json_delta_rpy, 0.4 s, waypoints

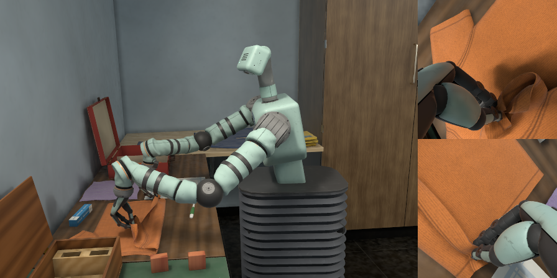R 550 34 38, -49 -5 -87, 87 10 -49, 0, tips 12 32 105, 18 43 106, 5 42 105. L 570 336 54, -48 -5 -88, -87 -10 48, 0, tips 12 -32 104, 18 -40 105, 4 -40 105. Base. Camera 212 1506 625, 6 -97 -23, -100 -6 -3

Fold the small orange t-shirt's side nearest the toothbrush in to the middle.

{"right": {"position": {"x": 5.6, "y": 0.7, "z": -10.3}, "rotation": {"roll": -0.2, "pitch": 1.1, "yaw": -0.3}, "thumb": {"thumb_x": 5.0, "thumb_y": 36.1, "thumb_z": -20.7}, "index": {"index_x": -3.3, "index_y": -23.0, "index_z": -12.8}, "middle": {"middle_x": -0.2, "middle_y": -11.6, "middle_z": -7.0}}, "left": {"position": {"x": 9.5, "y": 1.2, "z": -22.6}, "rotation": {"roll": -0.3, "pitch": 1.0, "yaw": 0.0}, "thumb": {"thumb_x": 5.1, "thumb_y": -32.6, "thumb_z": -18.5}, "index": {"index_x": -3.2, "index_y": 22.0, "index_z": -12.7}, "middle": {"middle_x": 0.0, "middle_y": 9.5, "middle_z": -5.4}}}
